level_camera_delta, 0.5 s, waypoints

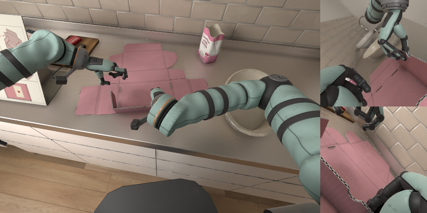R -7 424 292, -2 98 21, -12 -21 97, 0, tips 13 32 104, 18 41 105, 4 42 105. L -145 384 363, 31 95 4, -94 31 -12, 31, tips 13 -10 91, 13 -70 91, 5 -36 63. Base. Head -7 50. Camera 485, 1 83 56, 100 -1 0

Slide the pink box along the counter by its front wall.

R501501501500500500501t505532482i497478488m501490494 L501500501500500500500t500500500m500500500 B501478519
